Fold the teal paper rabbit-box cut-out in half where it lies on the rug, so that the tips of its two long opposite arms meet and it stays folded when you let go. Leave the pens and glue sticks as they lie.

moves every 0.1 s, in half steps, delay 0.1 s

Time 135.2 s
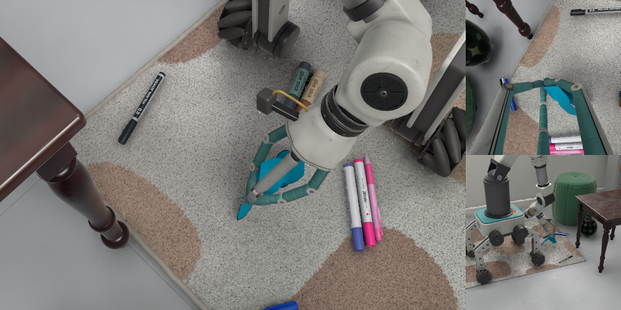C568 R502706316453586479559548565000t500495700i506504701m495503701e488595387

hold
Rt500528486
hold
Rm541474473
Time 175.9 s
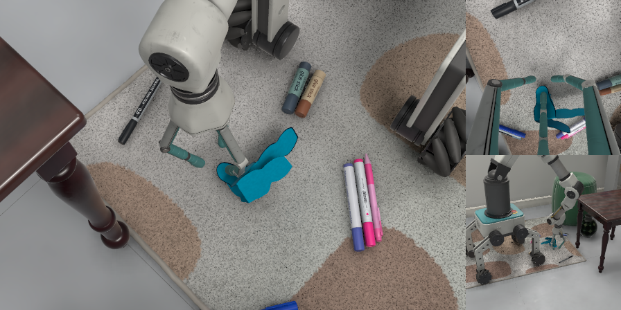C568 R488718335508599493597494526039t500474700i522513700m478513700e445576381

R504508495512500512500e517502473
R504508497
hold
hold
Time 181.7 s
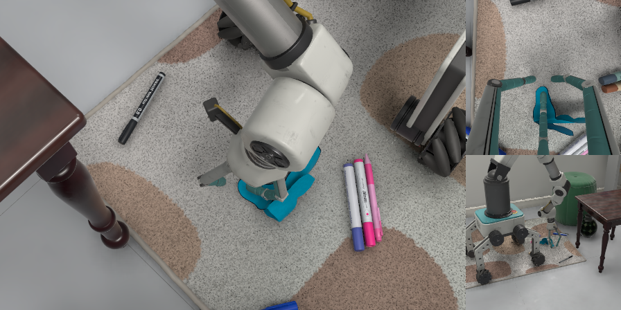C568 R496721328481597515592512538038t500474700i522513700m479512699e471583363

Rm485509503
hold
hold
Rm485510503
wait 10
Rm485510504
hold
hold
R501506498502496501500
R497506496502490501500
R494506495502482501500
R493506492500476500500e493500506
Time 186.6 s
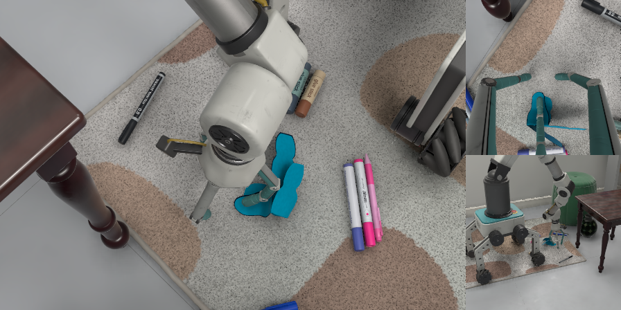C568 R489721321488599500554506584066t500461700i533519700m461513699e462581368

Rm493511501
Rm497510501
Rm499509501
Rm502509501
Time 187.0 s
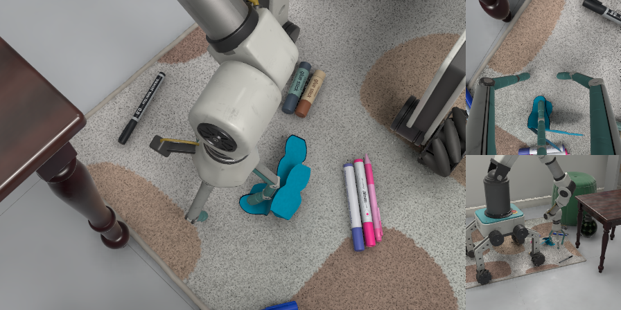C568 R489722321491600500555505584074t500460700i535520700m455520699e461581368

Rm503508502
Rm505507502
Rm505506502
R500504504503502504500m506505501
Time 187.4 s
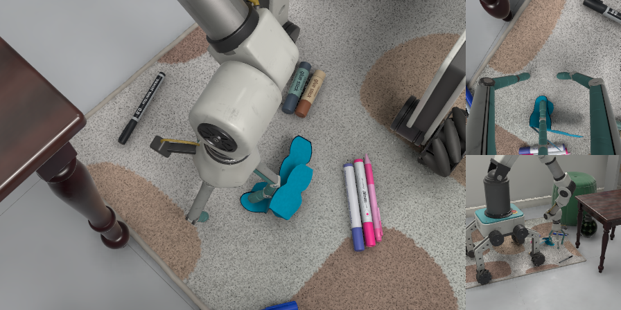C568 R489721321491600500555505584073t500460700i535520700m458523700e461581368

R503502504502506505500t500502500i498499500m502504500
R510500502502510510500t500503500i497498500m504499500
R517498501501512512500t500505500i496498500m505495500
R521496499503512512500t500505500i496497500m510493500
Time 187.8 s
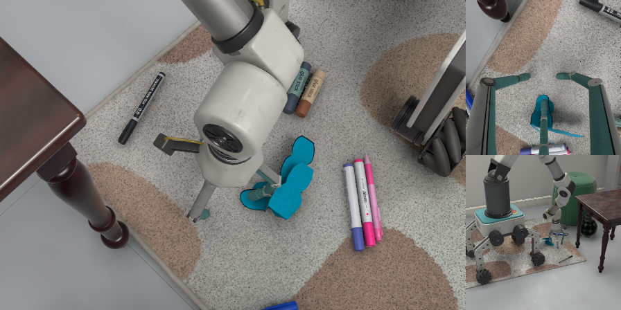C568 R490721322489599501558506582068t500462700i533519700m462524700e461581368

R521494499503514512500t500504499i495497499m503496499
R521496499501512512500t500501500i499499500m501499500
R521498499502510510500t500505500i496498500m503498500
R516500499501506507500
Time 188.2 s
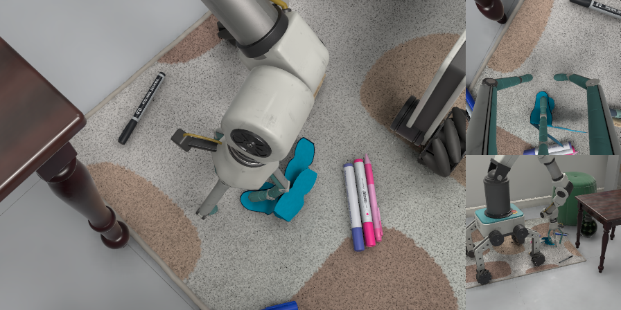C568 R493720322483599503563508577057t500466699i529516699m467519700e465582367

Rm505497500
Ri498499500
Rt500509498i489494497m511493497
Rt500501500i499500500m501499500
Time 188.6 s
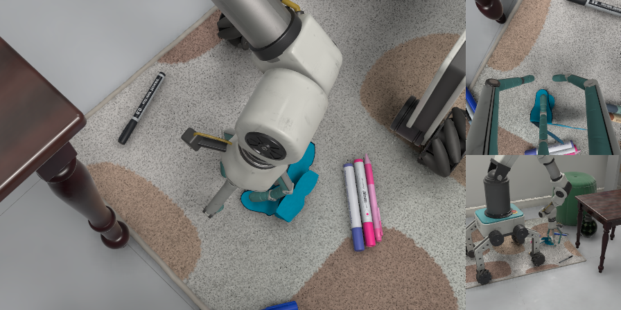C568 R494720322481598504564510576046t500471699i525514699m473516700e468583366

Rt500498501m500500501
Rt500495501m497502501
Rm499501500
Ri501500500
R500500500499500497500
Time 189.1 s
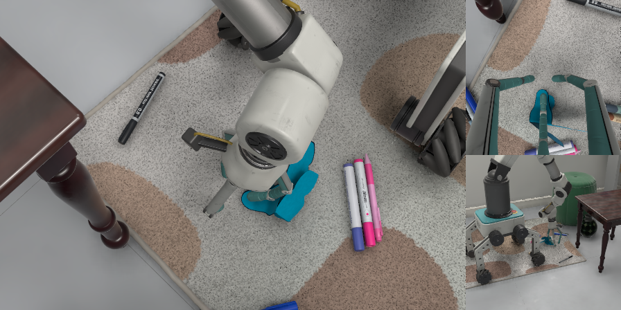C568 R494720322481598504564510576045t500471699i524514699m475514699e468583366

R500494500499500493500
R498490499497500488500
R498488499498502486500
R499486497498502486500
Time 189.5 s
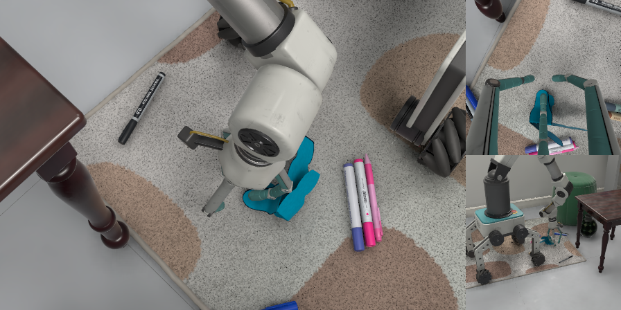C568 R494719322485599503564508576045t500471699i525514699m475515699e466583367

R502482496496500485500
R501480498496500485500
R505480498497500483500
R505480498498500486500
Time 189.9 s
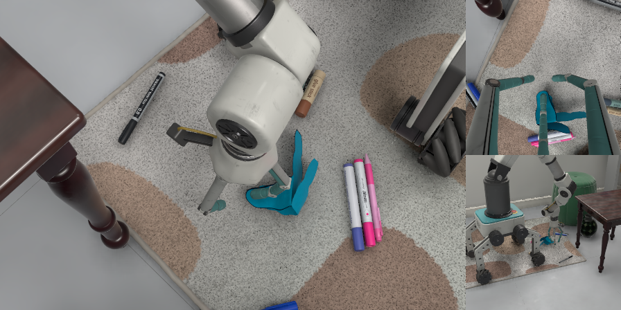C568 R495716321493600501565504576045t500471699i525514699m475515699e459580369

R506482496
R506482496498500495500
R508484497500500496500
R507484499
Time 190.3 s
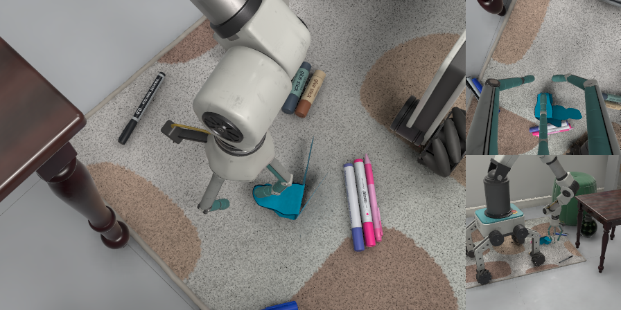C568 R496713321498600500565501576045t500471699i525514699m475515699e455579371

R507484499500500496500
R505482498
R505480498
R504478497
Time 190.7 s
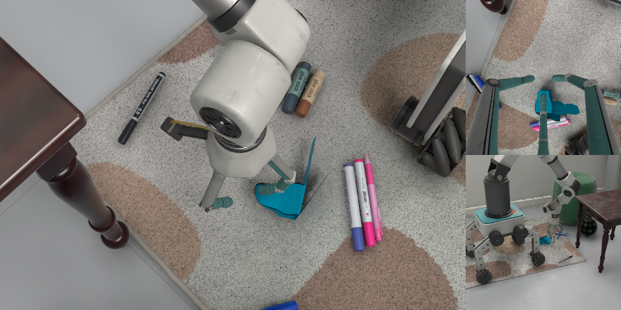C568 R497709320500600500565500576045t500471699i525514699m475515699e453577371

R504478497
R501482498
hold
hold
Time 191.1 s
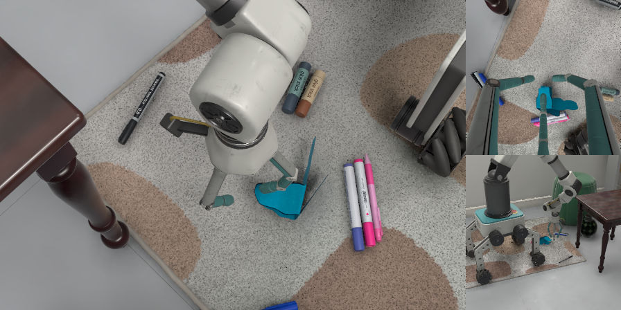C568 R498706320501600500565499576045t500471699i525514699m475515699e450576371

hold
hold
R526498519500502504500i499500500m501499500
R552494540502504510500t500505499i493496499m507496499
R574494555503504512500t500502500i498499500m502499500e524520509
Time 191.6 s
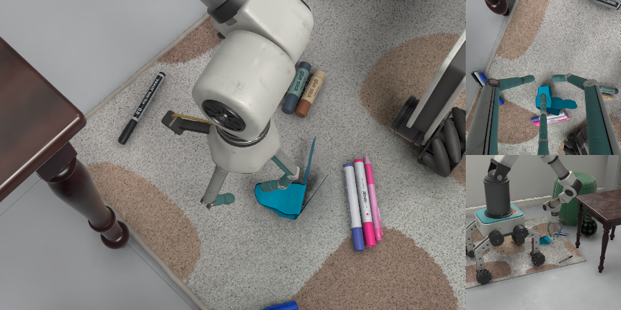C568 R499705321500600500566500576044t500471699i524514699m475514699e450576371

R579494557502504514500t500503499i496498499m504498499e532524506
R585498560503504517500t500510497i488493496m513493496e544528505
R587500559503504517500t500501500i498499500m502499500e556532504
R581506549504504515500t500505500i493496499m507496499e557528500
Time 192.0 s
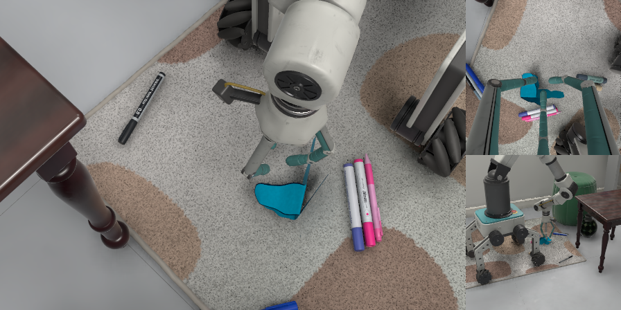C568 R509704329493600502567503574029t500477698i517510698m483510698e456580373

R564514537503504512500t500495503i508505503m492505503
R544532525
R528548515t500496501
R511558510
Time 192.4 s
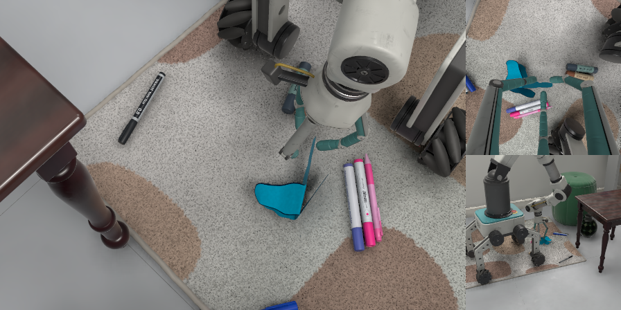C568 R521707337486599504568507573035t500476700i520512699m480512700e466585373

R502558505i501500500m499500500
R492546503
R487534505
R485522504
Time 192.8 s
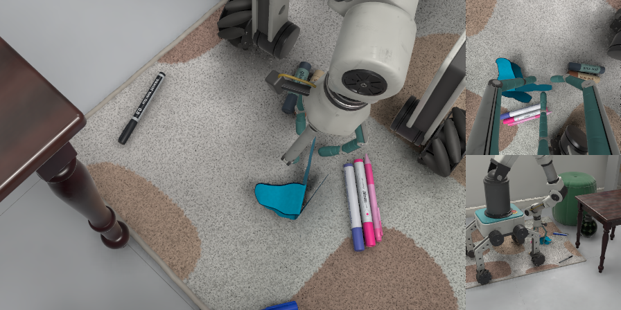C568 R521715338486599504568507573037t500475700i522513700m478513700e472588374

R488514503500498500500
R488506503500490500500
R483504503500480500500
R479502501500472500500
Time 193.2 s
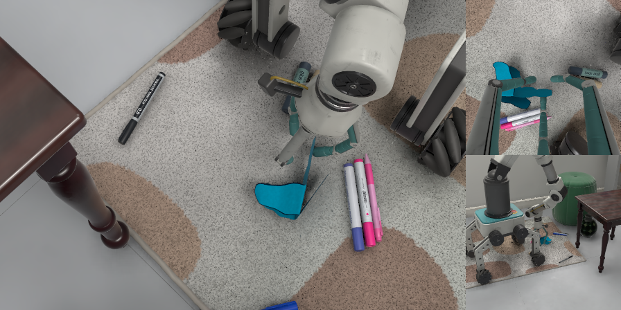C568 R519716338486599504566507575037t500475700i522512700m478513700e472588375

R478502501500466500500
R478502501500462500500
R475502497500458500500e466490506
R473502496500456500500e467490509
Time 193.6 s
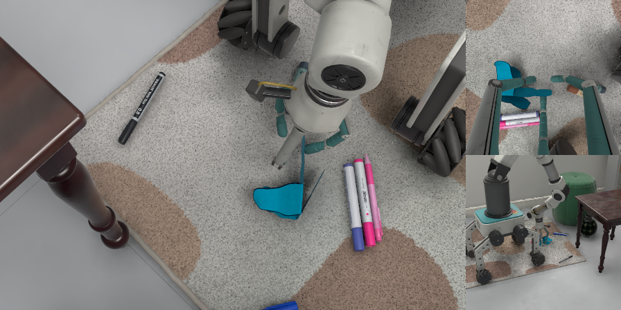C568 R516716338485599501554507584037t500475700i522512700m478513700e469586374

R475504497500456500500e468492516
R474502494498456499500e469492514
R475504493500456500500e469490510
R476502491500458500500
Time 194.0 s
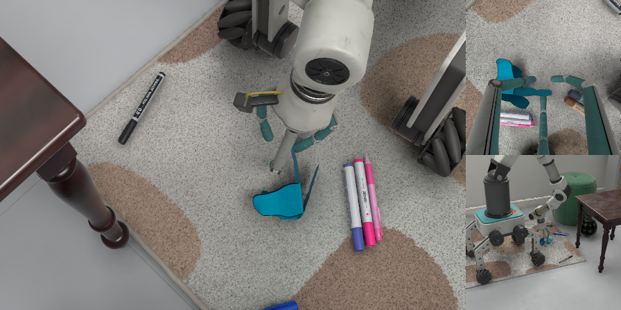C568 R512717337486599498532507594037t500475700i522512700m478513700e465586375

R480502491500464500500e472488502
R484502492500470500500e477492507
R487502494499476502500e481494511
R491502496e484496510
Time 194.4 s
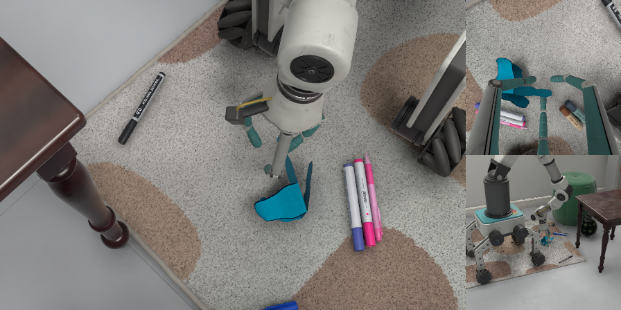C568 R508716336487599495510507599037t500475700i522512700m478513700e462585376

hold
hold
hold
hold
R496504498500494500500
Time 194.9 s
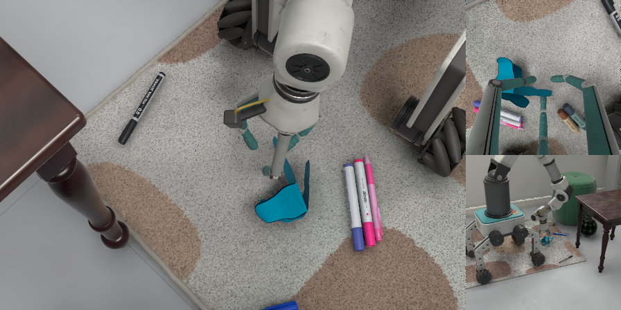C568 R507716335487599494505507600037t500475700i522512700m478513700e462585377

R494504495500488500500
R485502491500480500500
R482502487500474500500e476486500
R476502484500468500500e475488506
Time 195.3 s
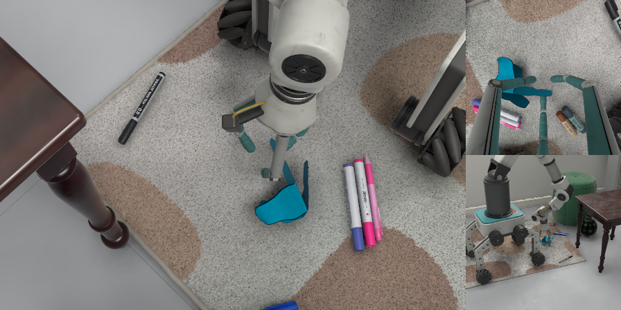C568 R506717334487599493499507600037t500475700i522512700m478513700e461584377

R477502483500466500500
R474502479500464500500
R475502477500462500500e474484494
R476502476500462500500e476486500
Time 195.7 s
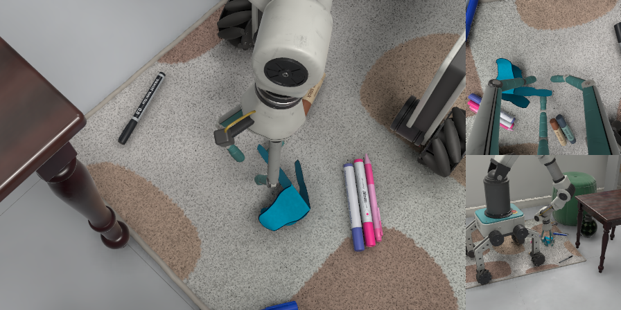C568 R502717331489599490480507598037t500475700i522512700m478513700e459583377

R477502474500462500500e477486498
R481502474500464500500
R483502474500466500500e480486491
R489502477500470500500e485490495
